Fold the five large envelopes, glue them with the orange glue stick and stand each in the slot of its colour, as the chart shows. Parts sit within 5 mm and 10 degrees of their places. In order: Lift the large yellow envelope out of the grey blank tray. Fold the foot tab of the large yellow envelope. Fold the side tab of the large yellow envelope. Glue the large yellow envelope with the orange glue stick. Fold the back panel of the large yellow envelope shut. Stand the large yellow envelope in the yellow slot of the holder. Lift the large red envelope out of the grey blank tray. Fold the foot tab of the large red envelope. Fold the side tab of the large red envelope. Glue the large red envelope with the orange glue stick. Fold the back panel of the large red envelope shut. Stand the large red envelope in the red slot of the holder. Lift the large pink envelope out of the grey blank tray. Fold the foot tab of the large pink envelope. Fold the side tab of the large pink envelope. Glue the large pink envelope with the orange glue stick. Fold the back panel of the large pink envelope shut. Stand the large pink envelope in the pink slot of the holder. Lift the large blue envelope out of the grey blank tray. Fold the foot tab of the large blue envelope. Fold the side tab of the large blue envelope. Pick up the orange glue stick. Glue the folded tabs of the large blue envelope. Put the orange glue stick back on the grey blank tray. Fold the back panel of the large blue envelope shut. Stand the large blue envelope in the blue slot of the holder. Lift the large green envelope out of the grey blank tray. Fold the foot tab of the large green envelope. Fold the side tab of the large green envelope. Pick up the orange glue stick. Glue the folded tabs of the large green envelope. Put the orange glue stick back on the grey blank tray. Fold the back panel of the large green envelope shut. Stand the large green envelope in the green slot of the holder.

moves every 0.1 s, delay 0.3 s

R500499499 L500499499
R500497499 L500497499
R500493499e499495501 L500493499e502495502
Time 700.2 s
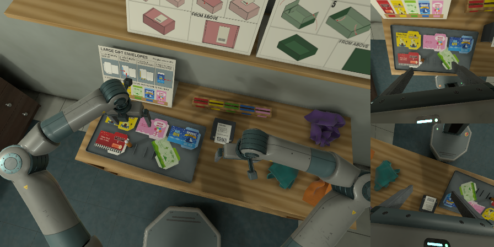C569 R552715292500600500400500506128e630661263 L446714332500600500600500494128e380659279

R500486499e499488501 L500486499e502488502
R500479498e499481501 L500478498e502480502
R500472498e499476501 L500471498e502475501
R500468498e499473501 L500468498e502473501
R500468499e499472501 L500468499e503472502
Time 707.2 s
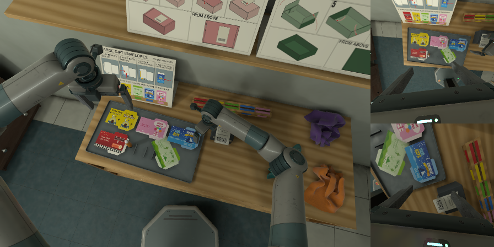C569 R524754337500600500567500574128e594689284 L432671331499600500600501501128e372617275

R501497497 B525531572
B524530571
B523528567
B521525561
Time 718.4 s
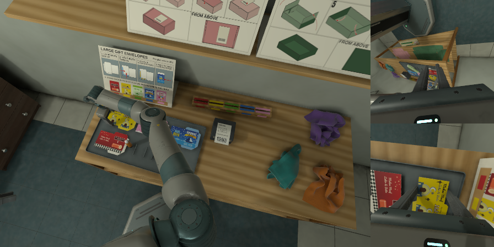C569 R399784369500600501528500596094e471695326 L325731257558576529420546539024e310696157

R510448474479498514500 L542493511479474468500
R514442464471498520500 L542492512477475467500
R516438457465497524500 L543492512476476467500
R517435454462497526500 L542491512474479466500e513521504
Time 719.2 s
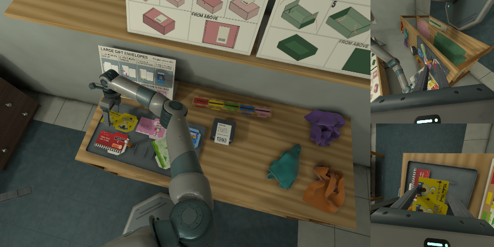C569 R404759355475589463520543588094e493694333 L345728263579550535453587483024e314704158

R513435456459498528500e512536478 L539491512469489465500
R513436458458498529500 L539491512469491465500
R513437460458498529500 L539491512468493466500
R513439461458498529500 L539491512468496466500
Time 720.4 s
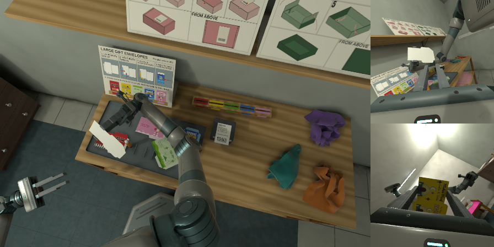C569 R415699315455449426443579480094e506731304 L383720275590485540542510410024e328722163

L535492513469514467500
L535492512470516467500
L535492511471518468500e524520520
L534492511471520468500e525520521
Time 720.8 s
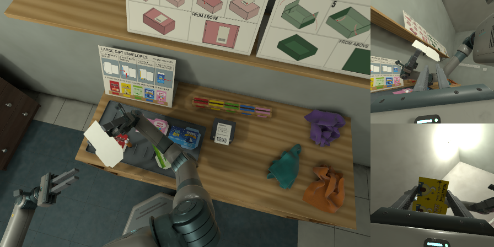C569 R417691310466426443431561462094e503740291 L394717279585465539526463411024e334729168

L532492511473520470500
L524494508481515478500
hold
hold
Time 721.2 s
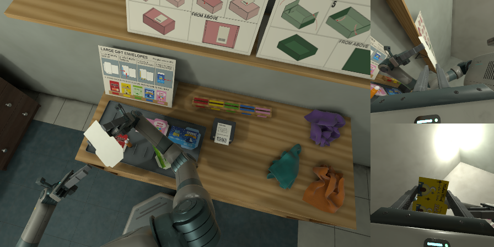C569 R417691310466425443430561462094e502740290 L405715283576448538489432428024e341735175

hold
hold
hold
hold
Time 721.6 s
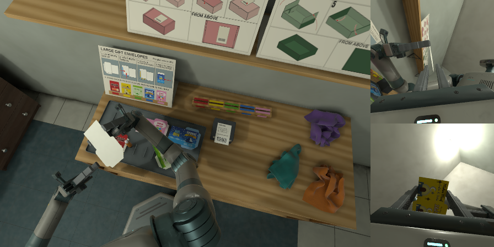C569 R417691310466425443430561462094e502740290 L411714285570440538467425443024e345738178

L513489507500499500500
L524478514499499499500
L531473517
L528475515
L519483510
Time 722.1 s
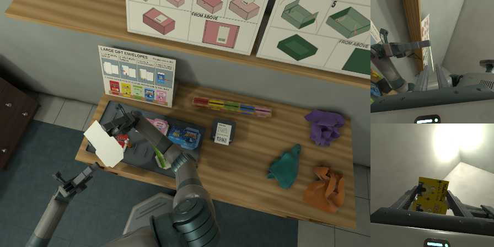C569 R417691310466425443430561462094e502740290 L411713286570440538467425443024e346738178

hold
hold
L501499499500500500476
L501499499
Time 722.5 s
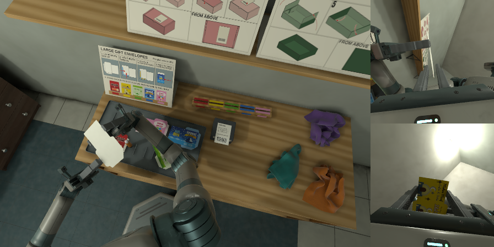C569 R417691310466425443430561462094e502740290 L420705291569439539466425443024e348740184

hold
hold
hold
hold
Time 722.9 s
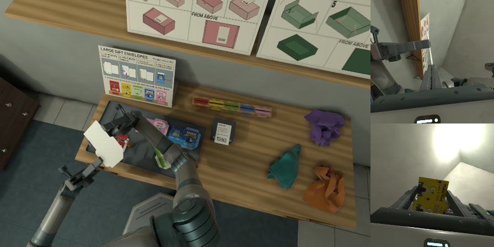C569 R417691310466425443430561462094e502740290 L421705291569439539466425443000e348740184

R501500499500500500516
hold
hold
R501499499
R502500500
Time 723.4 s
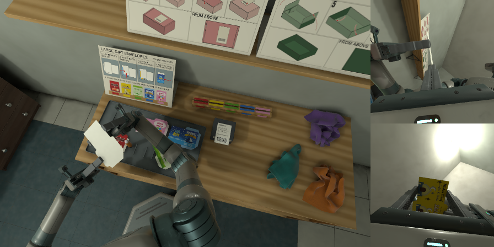C569 R417691310466425443430561461108e502740290 L421705291569439539466425443000e348740184

R505506505
R510511510501500500482
R520507514504502496500
R531498515508503492476
R541489515512505487500
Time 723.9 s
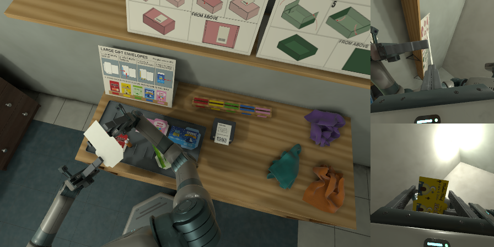C569 R418692311466425443430561461105e502740290 L421705291569439539466425443000e348740184

R547487514515506483484 L502502499499500501500
R543501512518507481500 L500515499496498506500
R534521508520508479488 L497530500491495512500
R523545504521509479500 L494541500488493517500
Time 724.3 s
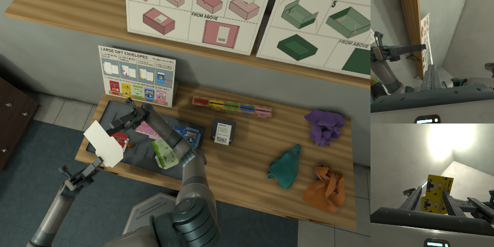C569 R427692316457434438436570470054e512738295 L421705292569439539466425443000e348740184

R515562501523509478489 L492547499487492519500e473481479
R511573500523509478500 L491548499487492520500e474480481
R510576499523509478491 L492549499486492520500e474479484
R508576498522509479500 L492549499486493520500e473478488
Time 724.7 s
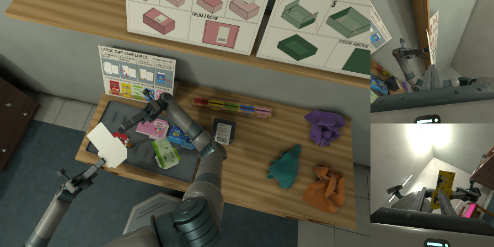C569 R438700319438461431452588493029e534730301 L420714292574453548480416449000e344737180

R505571495521508480500 L491546499487493519500
R496559487515505485500 L493533499491495514500
R488545480509503491500 L496518499
R488527481 L498506499
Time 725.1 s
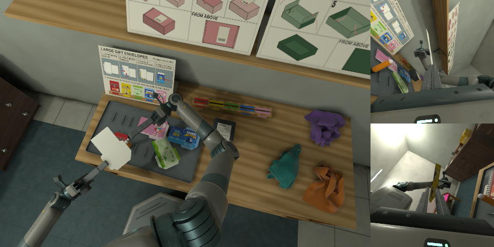C569 R441724319426495433475595520020e546725300 L417730292577478560503407462000e335731174

hold
hold
R500500498501500500500
hold
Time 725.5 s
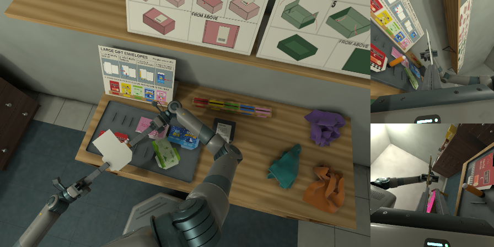C569 R438739314424510436486594530020e550726297 L416737292576489564513406468000e331727173

R500499499
hold
hold
R499499499 L500500499
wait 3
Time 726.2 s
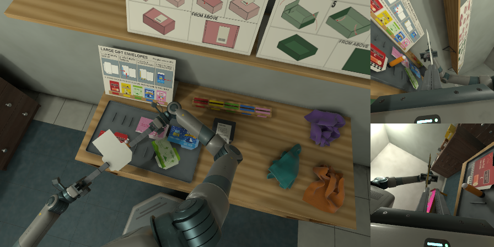C569 R438739313424510436486594531020e550726297 L416737292576489564513406468000e330727173

R496500495500500500491
R493499492
R492495490
R495489490
R497485490
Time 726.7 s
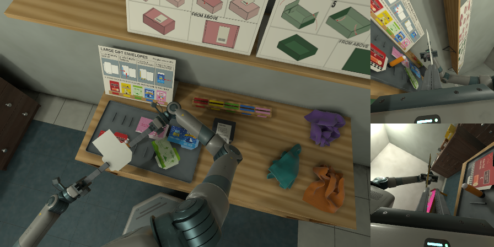C569 R437739313424510436486594531018e549727297 L416737292576489564513406468000e331727173

R499483490
R499487492
R499492495
R496498495500500500500
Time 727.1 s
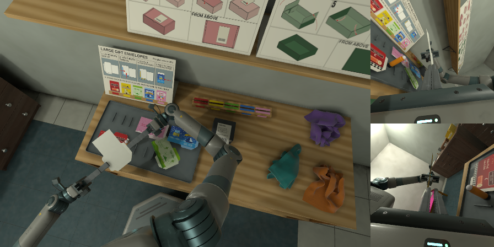C569 R435737310424510436487594531011e550727296 L416737292576489564513406468000e331727173

R493501493
R490503491
R489503490
R491503492
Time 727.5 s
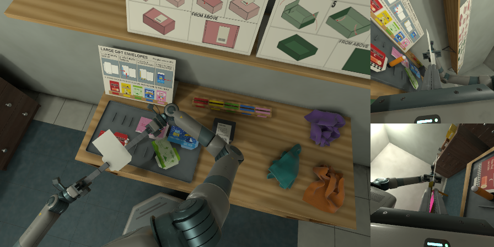C569 R435734308424510436487594531011e551726296 L416737292576489564513406468000e331727173

hold
hold
hold
R500499499501500500489
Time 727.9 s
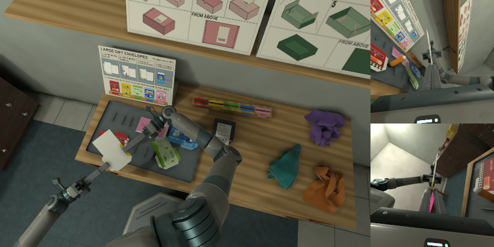C569 R431735306424510436487594531011e549728295 L416737292576489564513406468000e331727173

L500499499500500500500
hold
hold
hold
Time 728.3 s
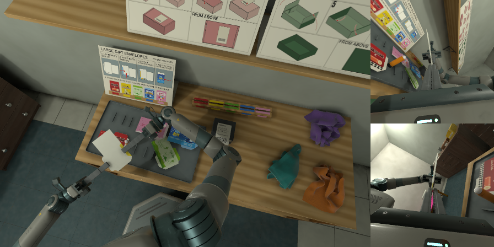C569 R431735306424510436486594531001e549728295 L416737292576490564514406469000e330727173

R501500499
hold
hold
R501500499500500499512
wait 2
R500499499
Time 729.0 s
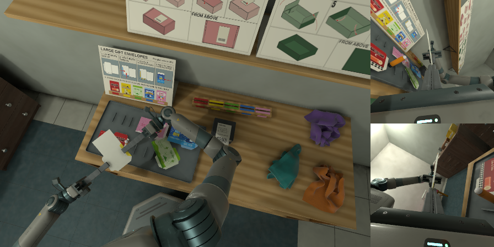C569 R431735306424510436486594531001e549728295 L416737292576490564514406469000e330726173

R502499500
R513497505
R526498508
R535509501 L501499499
R537521489
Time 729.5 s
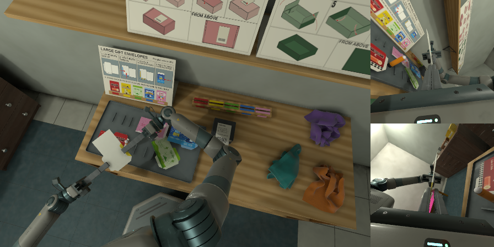C569 R431735306424511436487594531012e549728295 L416737292576490564513406469000e330727173

R527527477
R513526470
R492520466
R476512465e490517483
